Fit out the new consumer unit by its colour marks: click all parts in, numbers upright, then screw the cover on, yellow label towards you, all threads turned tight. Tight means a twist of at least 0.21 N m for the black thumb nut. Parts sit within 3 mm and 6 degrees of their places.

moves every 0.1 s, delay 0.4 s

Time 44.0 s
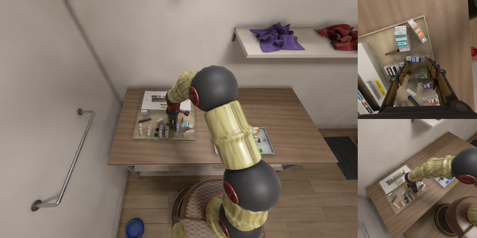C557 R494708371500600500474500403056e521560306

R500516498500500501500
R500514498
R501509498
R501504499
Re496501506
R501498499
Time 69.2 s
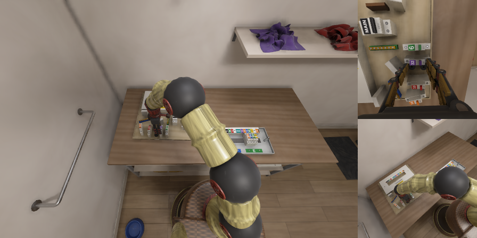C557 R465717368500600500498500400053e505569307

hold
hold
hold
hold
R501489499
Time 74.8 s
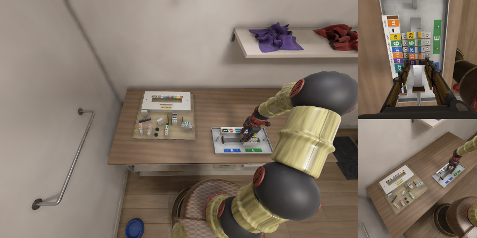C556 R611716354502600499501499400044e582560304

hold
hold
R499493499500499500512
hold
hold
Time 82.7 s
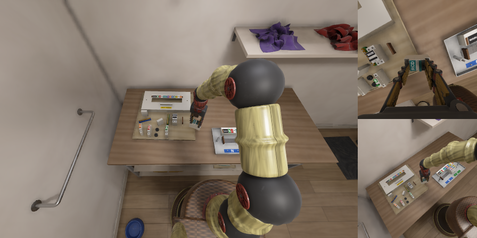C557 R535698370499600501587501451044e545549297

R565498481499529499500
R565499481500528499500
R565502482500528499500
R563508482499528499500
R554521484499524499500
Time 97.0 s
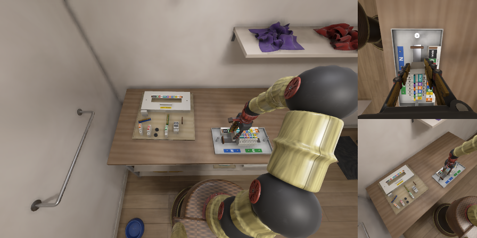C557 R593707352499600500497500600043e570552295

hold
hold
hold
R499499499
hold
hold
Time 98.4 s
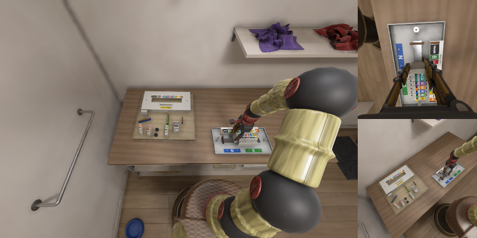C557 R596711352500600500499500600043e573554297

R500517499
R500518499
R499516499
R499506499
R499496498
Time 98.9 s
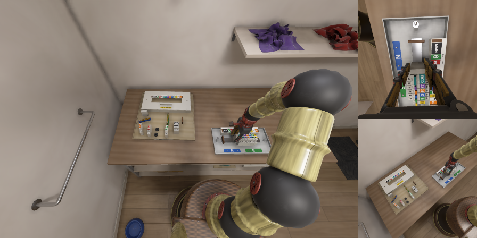C556 R598716353501600501499499600043e575558302

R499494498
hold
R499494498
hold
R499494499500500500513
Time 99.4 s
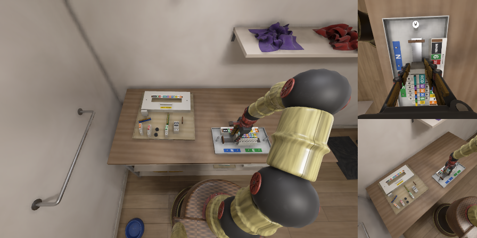C557 R597716352501600500499500600043e574557300

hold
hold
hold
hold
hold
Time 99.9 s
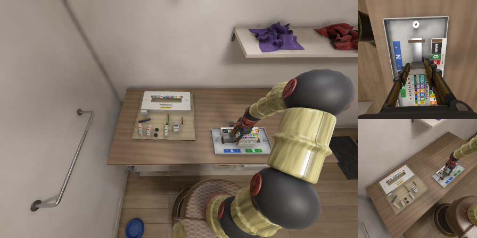C557 R597716351501600501498499600043e574557299

R499499499
hold
hold
hold
R493489499500496500500
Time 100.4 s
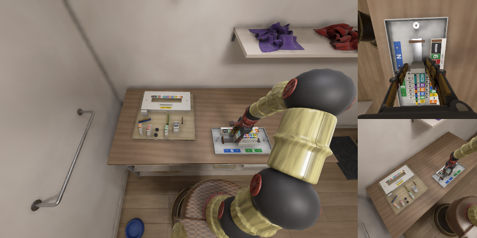C557 R597715352501600501498499600056e574556299

R484480501500491500500
R468477503500482500500
R453482503500474500500
R441489505500467500500
R435495507500463501500
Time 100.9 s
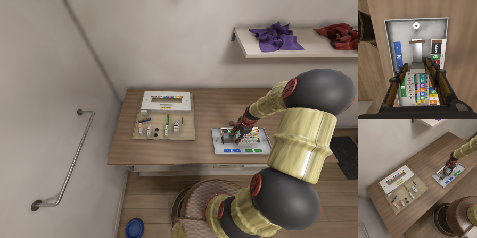C557 R595712352501600500495500600056e571554297

R432499507499461501500
R432499507499460501500
R432499506500460501500
R432499506500461501500
R432499506500461501500
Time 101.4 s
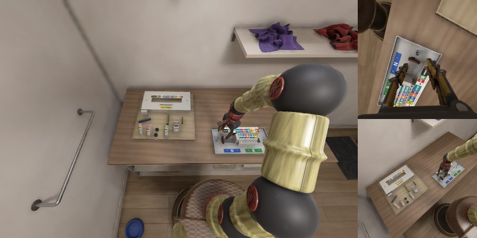C557 R569706355501600501445500584056e556550296

R433499507500460502500
R433499507500460502500
R433498507500461502500
R432498507500461502500
R433499507500461501500
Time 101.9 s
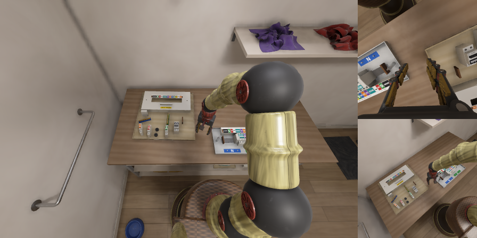C557 R537706358502600500406502535056e543551297

R433500507500460501500
R433500507500460502500
R433500507499461502500
R433501507500461501500
R432501507500460501500
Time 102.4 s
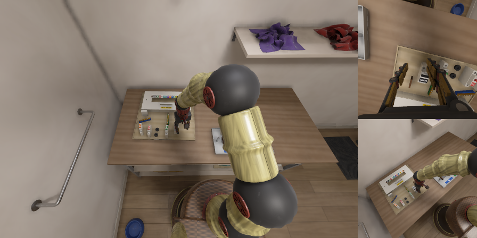C557 R503706362501600500406501467056e526555299

R434501506500461501500
R439500506500464502500
R447500505500469502500
R462499504500477502500
R477499502500486501500
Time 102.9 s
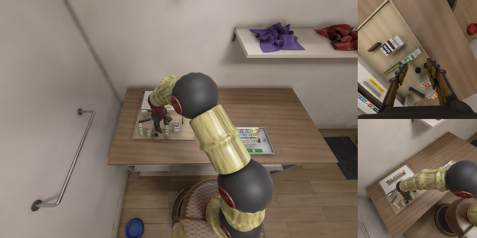C557 R465707366501600500457500410056e505565303

R491498500501494501500
R498498500501498501500
R501498499
hold
hold
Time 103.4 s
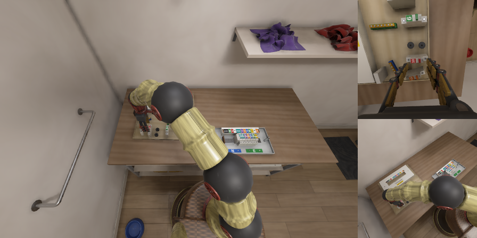C557 R445708368501600499496499400056e497571304

hold
hold
R502498498
hold
R502498499
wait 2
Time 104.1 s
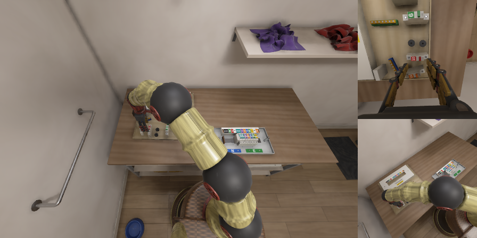C557 R444708368500600500498500400056e497571304

R501502499
R501507499
R501513498
R501516499
R501514499
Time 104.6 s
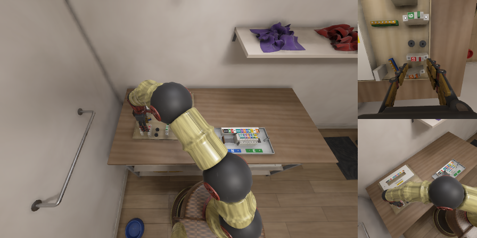C557 R444708369500600500498500400056e497571305

R501510499
R501505498
hold
hold
hold
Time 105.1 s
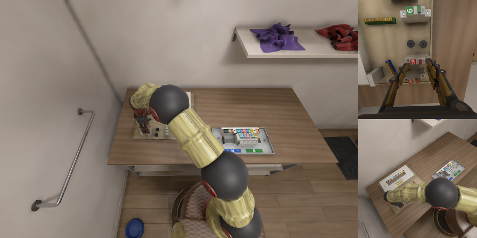C557 R445716368500600500498500400056e495575307

hold
R501498499500500500477
hold
hold
hold
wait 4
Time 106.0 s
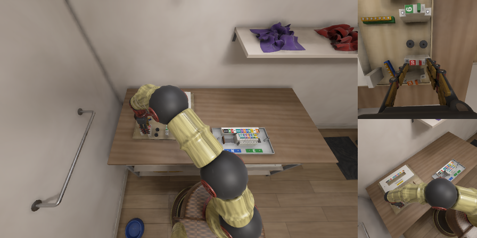C557 R445717368500600500498500400056e495576307

hold
hold
hold
hold
R507489496
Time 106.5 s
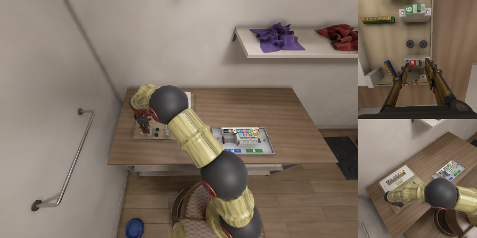C557 R445717368500600500498500400044e495576307

R516478492
R530462485
R542453479
R553451475
R560459473
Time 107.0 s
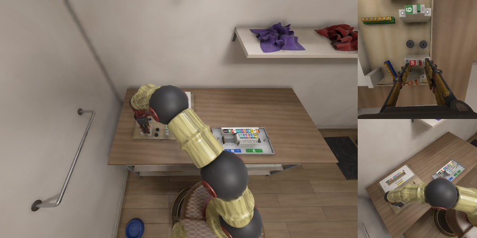C557 R446716368500600500498500400043e496575306

R563476474
R563490476
R564498478499499498500
R565499479
R566498480
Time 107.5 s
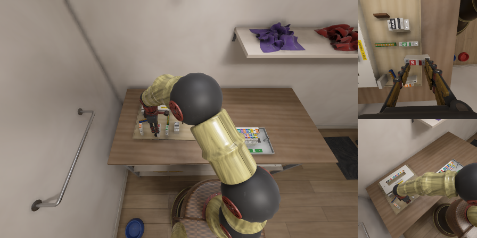C557 R467696358499600501498501400043e513554293

R567499482
R567498485
R567499488500499499500
R567499491
R568499493
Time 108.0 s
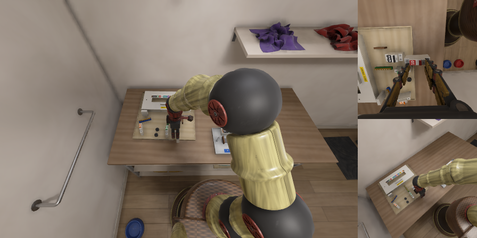C557 R502693347499600500499500400043e533543282

R568499496
R568499499
R568499503
R569501506500499498500
R568508510
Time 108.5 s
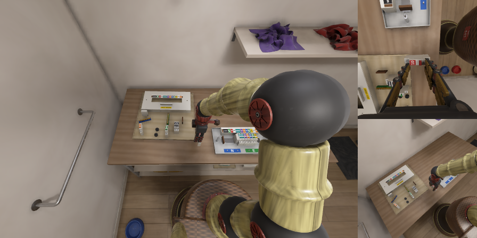C557 R536693342499600500500500400043e546541277

R566517513
R561525515
R553529515
R538525512
R523516508
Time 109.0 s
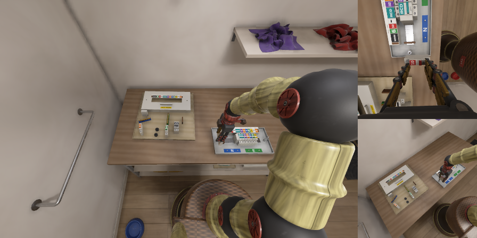C557 R570696345499600500501500400043e559544284

R511506503
hold
hold
hold
hold
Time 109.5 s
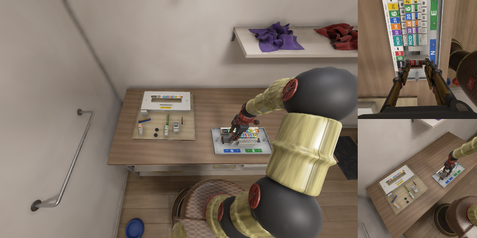C557 R589708350500600500501500400043e568552293

hold
R499499500
hold
hold
hold
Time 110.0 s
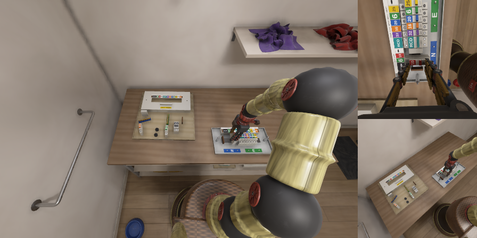C557 R590708351501600500501500400043e568552294

R504507500
R508515501500499500500
R507517501
R503513500
R500512499
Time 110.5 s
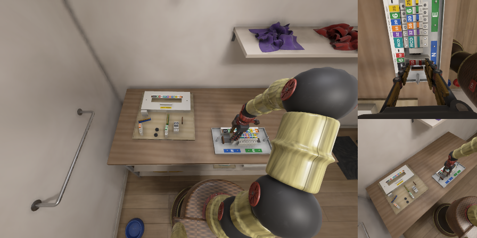C557 R590708351501600500501500400043e568552294

R499512498
R499514500
R499517499
R499518499
R499516499
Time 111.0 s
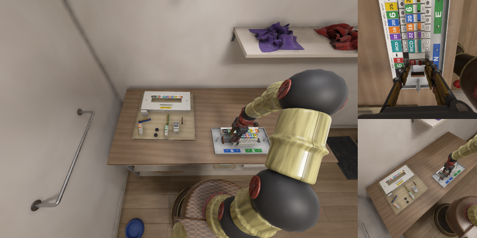C557 R592716352501600500501500400044e571557299

R499506499
R499496499
R499493499
hold
hold
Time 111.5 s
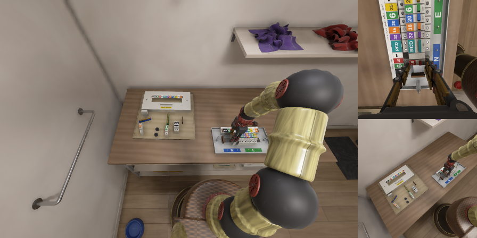C556 R593716354502600500501500400044e572558303

R499493499500499500512
hold
hold
hold
hold
hold
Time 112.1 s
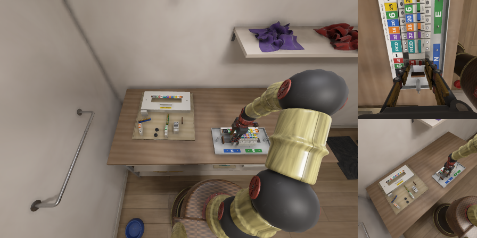C557 R592716351501600500501500400043e571557299

hold
hold
hold
hold
hold
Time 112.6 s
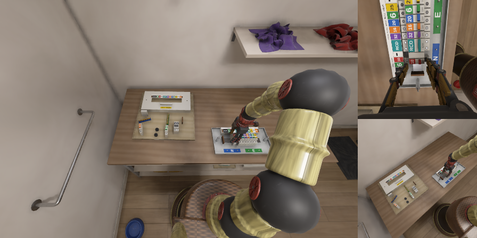C557 R592715352501600500502500400056e571556299

hold
hold
hold
R495490499
R488481500
